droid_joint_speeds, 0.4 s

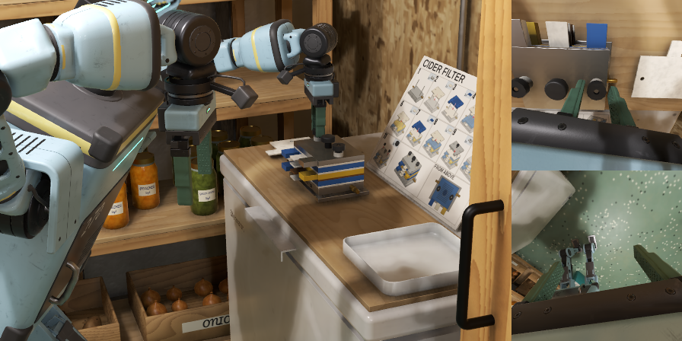R joints 19 137 42 118 -39 86 -131, 355 -247 302, 0 0 -100, 0 -100 0, 110. L joints 129 80 -87 95 93 -103 -147, 452 522 133, -1 0 -100, -29 96 0, 37. Torso joints 378. Base. Camera 648 -1357 748, -17 92 -35, 98 17 -3

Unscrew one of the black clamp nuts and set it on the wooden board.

[0.00, 0.00, 0.00, 0.00, 0.00, 0.00, 0.00, 0.00, -0.04, -0.01, 0.05, 0.00, -0.01, -0.01, -0.58, 1.00, 0.000, 0.000, 0.000, 0.000]
